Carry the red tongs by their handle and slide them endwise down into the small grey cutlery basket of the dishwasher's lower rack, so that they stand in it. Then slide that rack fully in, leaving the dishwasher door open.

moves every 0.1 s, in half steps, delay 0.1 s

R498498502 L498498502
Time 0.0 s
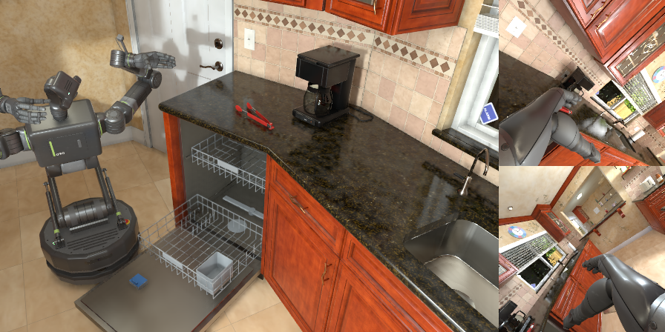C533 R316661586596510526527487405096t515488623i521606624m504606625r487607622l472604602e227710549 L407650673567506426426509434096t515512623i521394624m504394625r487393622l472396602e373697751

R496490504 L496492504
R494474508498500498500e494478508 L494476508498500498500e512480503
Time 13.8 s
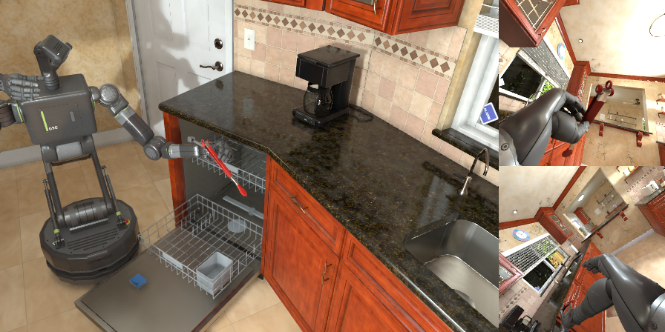C533 R316638586596510526527487405096t515488623i521606624m504606625r487607622l472604602e220690559 L471722589507502400433575497006t516461623i522439625m504441623r488443622l472441609e387758670

L489606526491484534500
L488600522495482534500
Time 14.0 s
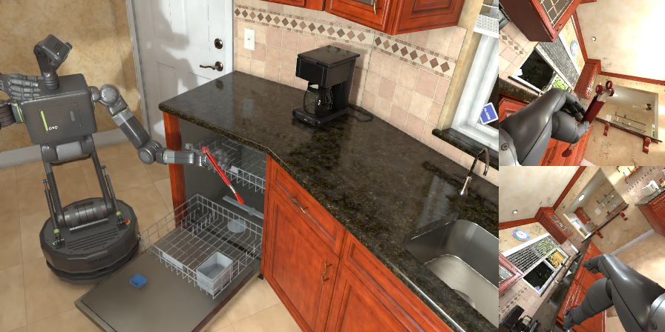C533 R316638586596510526528487405096t515488623i521606624m504606625r487607622l472604602e220690559 L471733592513500401425565490006t516461623i522440625m504441623r488443622l472441609e379763670

L488598518497482534500
L486594514501482534500
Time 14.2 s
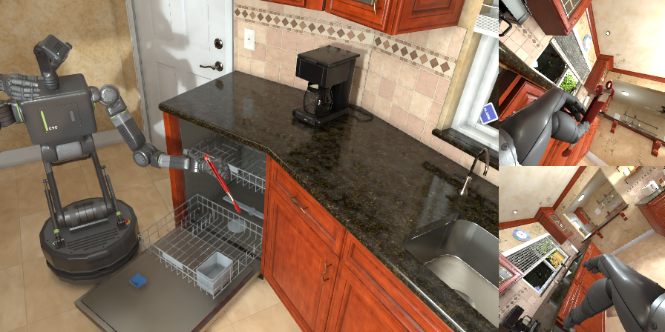C533 R316638586596510526527487405096t515488623i521606624m504606625r487607622l472604602e220690559 L470744594519501402418556484006t516461623i522440625m504441623r488443622l472441609e373767670

L486592512503480534500
L484588512507478532500
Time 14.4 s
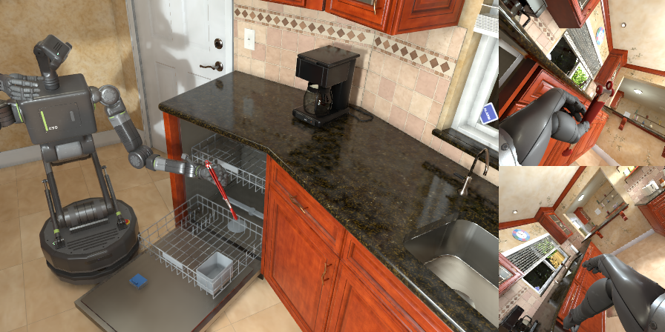C533 R316638586596510526527487405096t515488623i521606624m504606625r487607622l472604602e220690559 L469754595526505404413545479006t516461623i522440625m504441623r488443622l472441609e367769671

L480586510509478532500
L478582510509478532500t503471485
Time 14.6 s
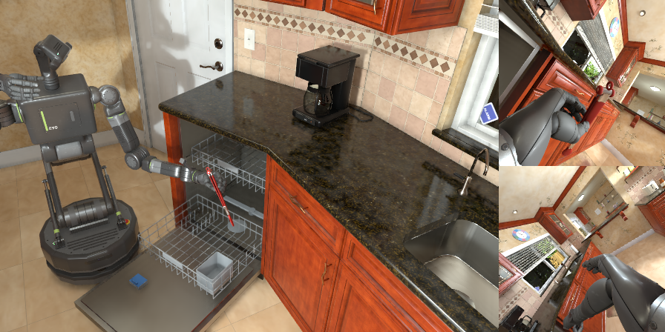C533 R316638585596510526527487405096t515488623i521606624m504606625r487607622l472604602e220690559 L468763596532511406411536473006t516461623i522440625m504441623r488443622l472441609e364771674

L476578511509478532500e491512548
L474574513511476530500e495508540
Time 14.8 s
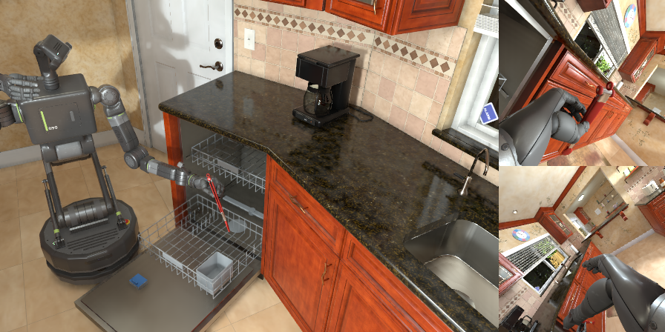C533 R316638585596510526527487405096t515488623i521606624m504606625r487607622l472604602e220690559 L466772598538518409409527467006t516461623i522440625m504441623r488443622l472441609e362773679

L472570511511476528500e497506530
L474556511509478524500e496504520
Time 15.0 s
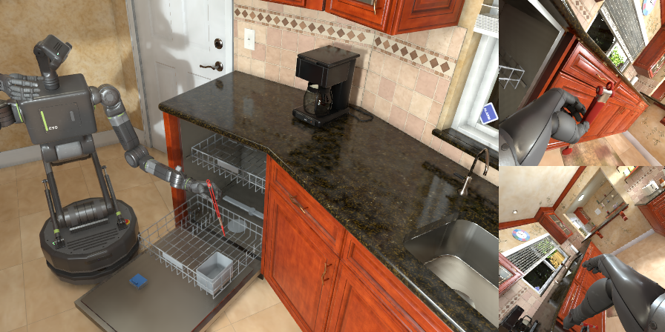C533 R316638586596510526527487405096t515488623i521606624m504606625r487607622l472604602e220690559 L463780599544525414410519460006t516461623i522440625m504441623r488443622l472441609e362773682

L476540509508482518500e492504508
L480528506508486514500e492502502
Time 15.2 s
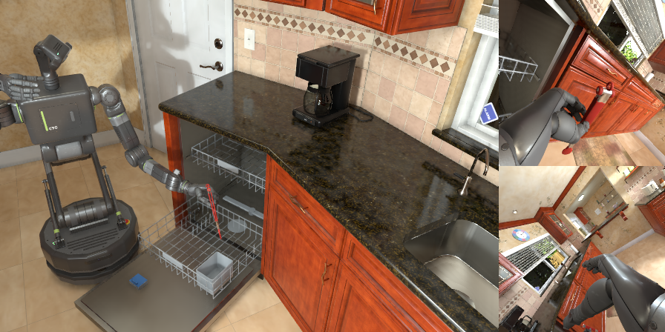C533 R316638585596510526527487405096t515488623i521606624m504606625r487607622l472604602e220690559 L461785600548531418412514454006t516461623i522440625m504441623r488443622l472441609e361774683

L486516504504490510500e496500500
L494506504
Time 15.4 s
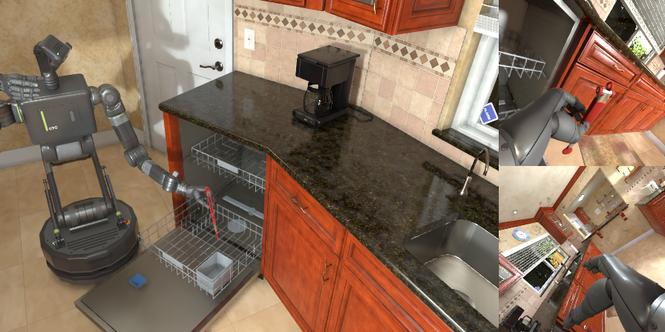C533 R316638585596510526527487405096t515488623i521606624m504606625r487607622l472604602e220690559 L459788600549535420413511451006t516461623i522440625m504441623r488443622l472441609e360774683

hold
hold
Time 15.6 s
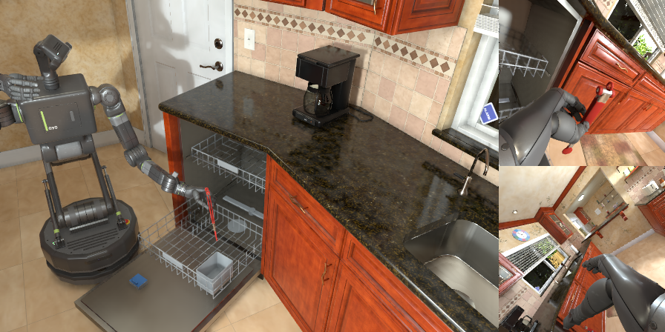C533 R316638585596510526527487405096t515488623i521606624m504606625r487607622l472604602e220690559 L459788601550535420414511451006t516461623i522440625m504441623r488443622l472441609e360774683

hold
hold
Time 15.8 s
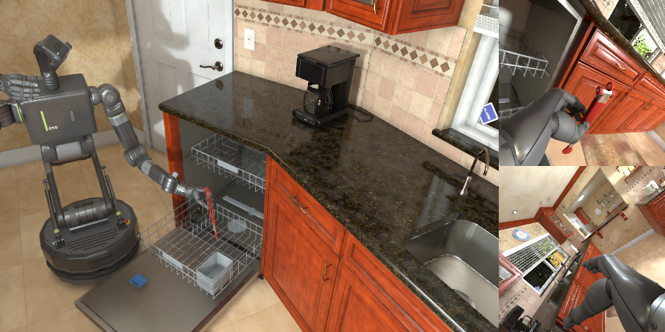C533 R316638585596510526527487405096t515488623i521606624m504606625r487607622l472604602e220690559 L459788601550535420414511451006t516461623i522440625m504441623r488443622l472441609e360774683

hold
hold
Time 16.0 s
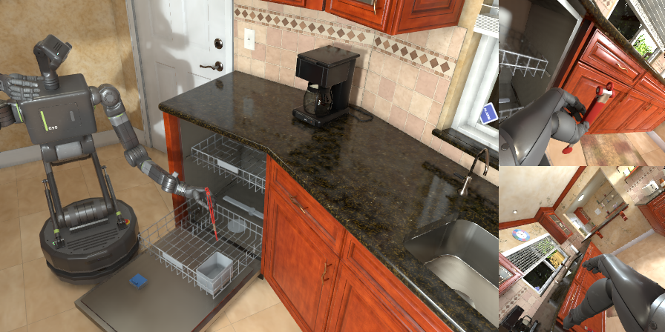C533 R316638585596510526527487405096t515488623i521606624m504606625r487607622l472604602e220690559 L459788601550535420414511451006t516461623i522440625m504441623r488443622l472441609e360774683

L502494500
hold
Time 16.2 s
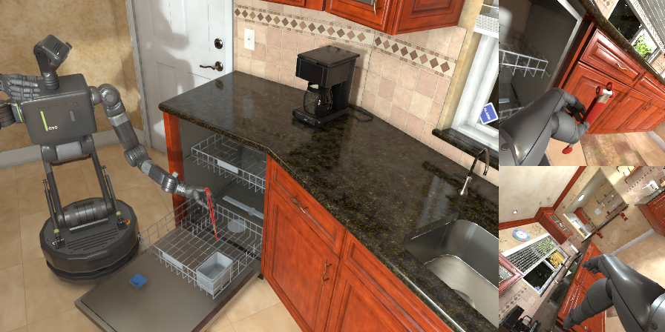C533 R316638585596510526527487405096t515488623i521606624m504606625r487607622l472604602e220690559 L459788601550535420414511451006t516461623i522440625m504441623r488443622l472441609e361774683

hold
hold
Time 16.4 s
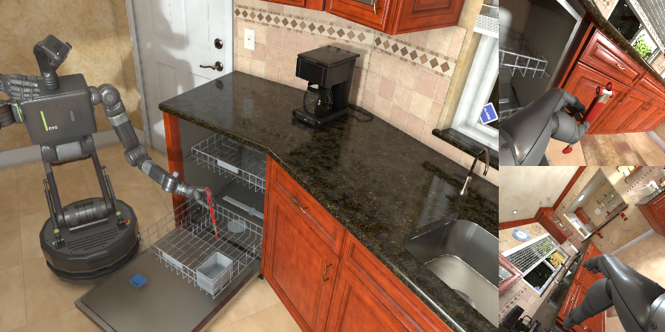C533 R316638585596510526527487405096t515488623i521606624m504606625r487607622l472604602e220690559 L460788601550535420414511451006t516461623i522440625m504441623r488443622l472441609e361774683

R498500502 L498500502
R500512498e504514496 L498512502e506512506
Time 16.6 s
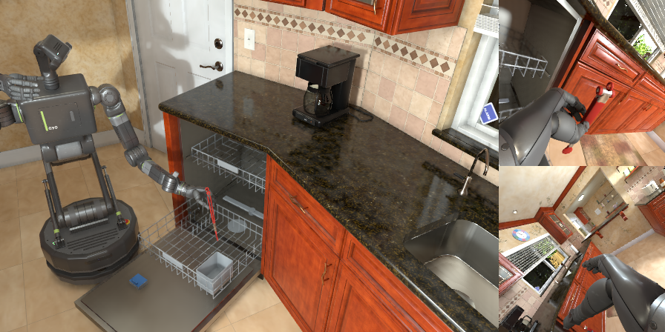C533 R316638585596510526527487405096t515488623i521606624m504606625r487607622l472604602e220690559 L460788601550535420414511451006t516461623i522440625m504441623r488443622l472441609e361774683

R502528496502500500500e510530488 L498530502502500500500e512528512
R502544494e516544482 L500546502e516546514
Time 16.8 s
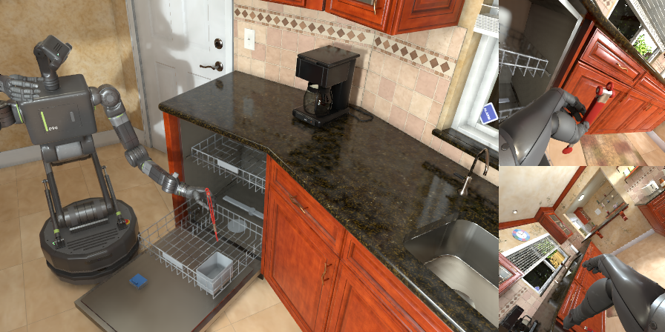C533 R317642585596510526527488405096t515488623i521606624m504606625r487607622l472604602e220693558 L459791601550535421414511451006t516461623i522440625m504441623r488443622l472441609e362776684

R502550496e516550480 L500554500e514554512
R500556498500500500500e514552480 L500558502500500500500e514556512
